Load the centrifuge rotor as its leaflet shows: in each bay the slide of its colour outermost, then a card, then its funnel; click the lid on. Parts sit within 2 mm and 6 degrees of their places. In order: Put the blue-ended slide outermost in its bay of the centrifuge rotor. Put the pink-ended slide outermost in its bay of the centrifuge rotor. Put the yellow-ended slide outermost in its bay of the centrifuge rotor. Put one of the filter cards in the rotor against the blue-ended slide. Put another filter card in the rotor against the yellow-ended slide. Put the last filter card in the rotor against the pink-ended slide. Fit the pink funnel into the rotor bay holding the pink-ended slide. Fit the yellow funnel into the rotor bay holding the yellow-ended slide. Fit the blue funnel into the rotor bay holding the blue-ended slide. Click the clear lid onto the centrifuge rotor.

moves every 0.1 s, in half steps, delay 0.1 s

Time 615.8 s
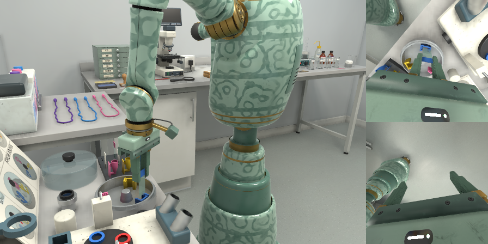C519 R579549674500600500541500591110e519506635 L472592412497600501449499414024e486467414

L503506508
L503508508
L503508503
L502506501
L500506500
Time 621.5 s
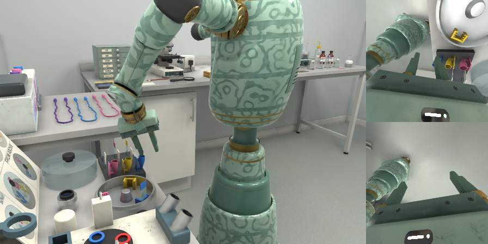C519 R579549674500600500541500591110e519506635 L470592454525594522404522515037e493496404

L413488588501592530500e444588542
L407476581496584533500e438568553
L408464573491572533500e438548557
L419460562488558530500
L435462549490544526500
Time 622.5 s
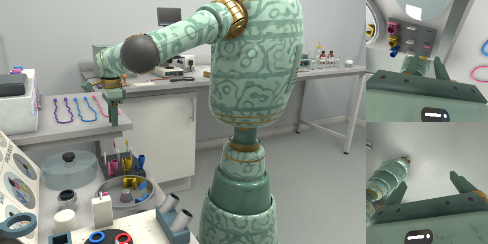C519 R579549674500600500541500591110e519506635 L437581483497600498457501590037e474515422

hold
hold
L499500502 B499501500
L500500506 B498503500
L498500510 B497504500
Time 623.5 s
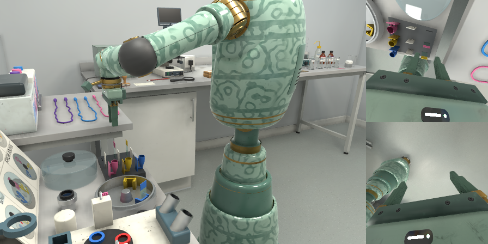C519 R580549669500600500541500591110e520506630 L437581483497600498457500590037e472517421

L496500526 B491512500
L493500527 B491512500
L494500530 B491512500
L494498532 B491512501
L494498532 B490513501
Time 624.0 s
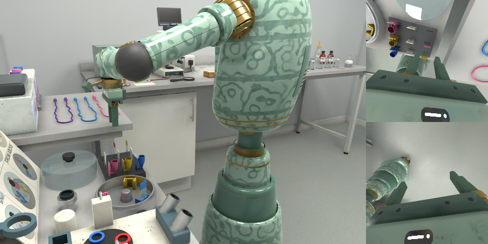C519 R582549661500600500541500591110e522506621 L438581483498600498457500590037e470520420

L494498530 B490513500
L493498527 B491512500
L493498527 B492512500
L495500528 B492511500
L495500524 B492510500
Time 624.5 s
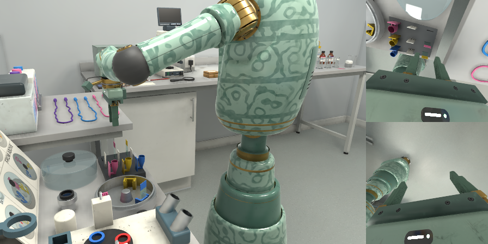C519 R584549653500600500541500591110e524506613 L438581483497600498457500590037e469522418

L496500522 B493509500
L498498521 B494508500
L498498516 B495507500
L497500512 B496506500
L499500508 B497504500
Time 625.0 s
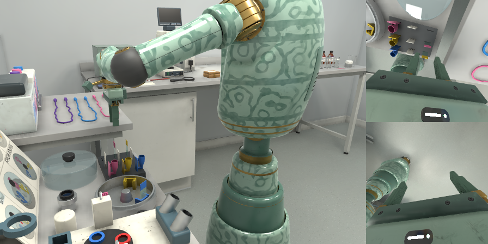C519 R585549647500600500540500591110e525506608 L438581483497600498457500590037e468523418

L500498506
hold
L499500502
hold
hold
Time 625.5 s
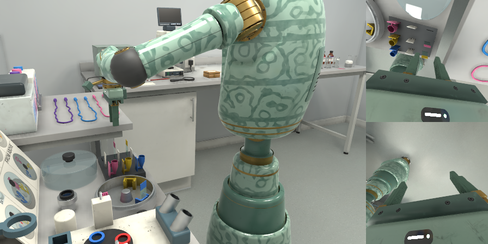C519 R585549647500600500541500591110e525506608 L438581483497600498457500590037e468523418

hold
hold
L500510500
L501522498
L501532498
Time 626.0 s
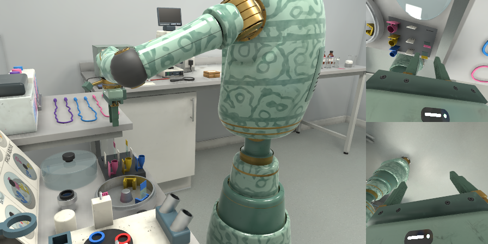C519 R585549646500600500541500591110e525506608 L438582483497600498457500590037e469524418

L498538499499500502500
L498542499
L499542497
L501542498501500503500
L501542498
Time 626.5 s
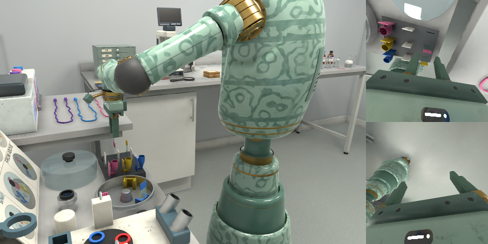C519 R585549646500600500541500591110e525506608 L437594482497600498457500590037e471529420

L501540498
L500536500
L500530500
L500524500
hold
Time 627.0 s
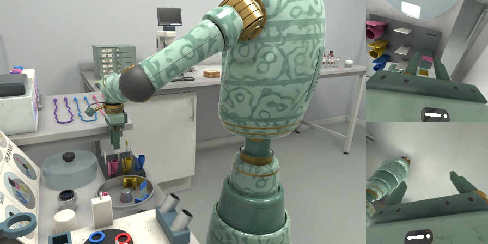C519 R585549646500600500541500591110e525506608 L437604482496600498457500590037e472534422

L501504498
hold
L500498500500500500484
hold
hold
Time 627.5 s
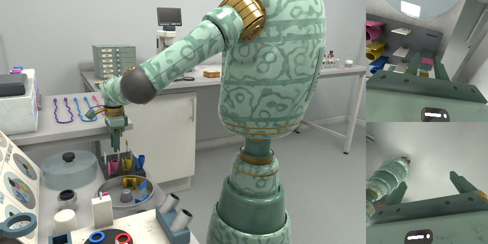C519 R585549646500600500541500591110e525506608 L437605482496600498457500590024e473534422

hold
L502492501
L500480500
L501462498
L501446498
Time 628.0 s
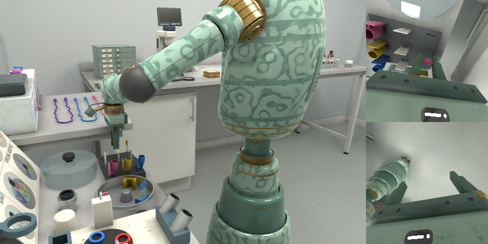C519 R585549646500600500541500591110e525506608 L437600482496600498457500590024e472532421

L501428498
L501412496
L503418475
L507440440499498497500
L511464409501496496500
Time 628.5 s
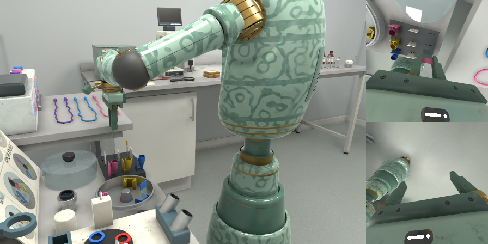C519 R585549647500600500540500591110e525506608 L438580476496600498456500590024e471521412

L513486393
L514498389501498496500
L514502389501496496500
L512500389501496496500
L513500387501496496500
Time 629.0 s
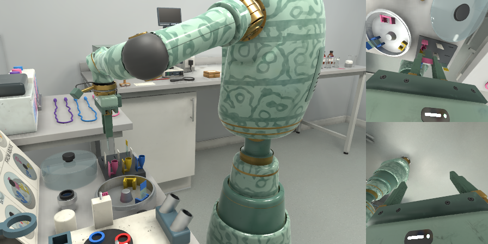C519 R585549646500600500541500591110e525506608 L442579446499600500454499589024e484511389

L515500387501496496500
L515500387
L513506393501498498500
L511516403501496498500
L509532428
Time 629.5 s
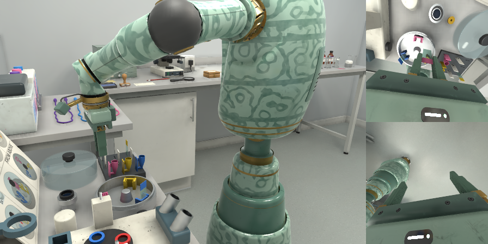C519 R585549646500600500541500591110e525506608 L445581417501600502451499587024e498497378

L504548463
L502554490
L500546500
L502530501500500500500
L502512501
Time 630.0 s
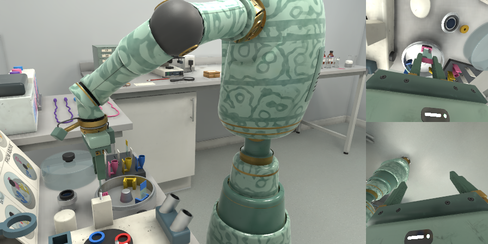C519 R585549646500600500541500591110e525506608 L446593412502600502451499587024e497500379

hold
L500500500
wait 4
L502500501
L504504501498500499500
L506506502496500499500
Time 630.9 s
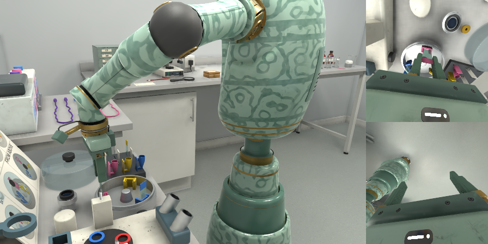C519 R585549646500600500540500591110e525506608 L446593412502600502451499587024e496501379

L506506502
L504506501
L502508501
L500508500
L500500500
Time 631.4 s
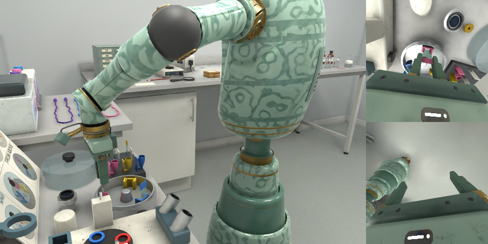C519 R585549646500600500540500591110e525506608 L447595412502600500451501587024e496502379

hold
hold
hold
hold
hold
hold
